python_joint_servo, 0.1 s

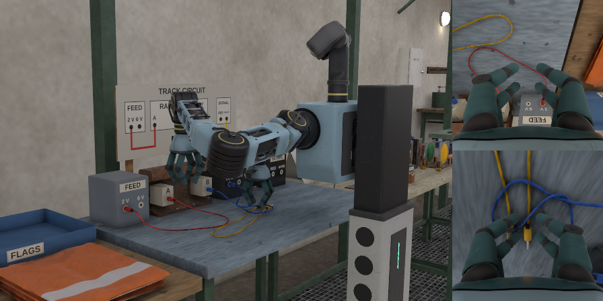R joints 72 15 -86 109 74 -95 76, 342 27 30, 0 0 -100, 95 30 0, 24, tips 19 -20 131, 19 21 131, -19 20 131, -19 -21 131. L joints 131 103 -111 129 95 -110 -61, 313 400 170, 0 0 -100, -1 100 0, 25, tips 19 21 131, 19 -21 131, -19 -21 131, -19 21 131. Torso joints 647. Base. Camera -747 1399 467, 66 -73 -14, -74 -67 0
right.servo_j([1.262, 0.258, -1.506, 1.904, 1.285, -1.652, 1.322])
right.gripper.move(0.024)
right.move_thumb(0.019, -0.020, 0.131)
right.move_index(0.019, 0.021, 0.131)
right.move_middle(-0.019, 0.020, 0.131)
right.move_ring(-0.019, -0.021, 0.131)
left.servo_j([2.279, 1.805, -1.929, 2.254, 1.666, -1.928, -1.066])
left.gripper.move(0.025)
left.move_thumb(0.019, 0.021, 0.131)
left.move_index(0.019, -0.021, 0.131)
left.move_middle(-0.019, -0.021, 0.131)
left.move_ring(-0.019, 0.021, 0.131)
torso.move(0.647)
base.move(0.000, 0.000, 0.000)

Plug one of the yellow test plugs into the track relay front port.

right.servo_j([1.238, 0.259, -1.531, 1.891, 1.252, -1.625, 1.314])
right.gripper.move(0.014)
right.move_thumb(0.019, -0.014, 0.131)
right.move_index(0.019, 0.016, 0.131)
right.move_middle(-0.019, 0.015, 0.131)
right.move_ring(-0.019, -0.015, 0.131)
left.move_ring(-0.019, 0.020, 0.131)
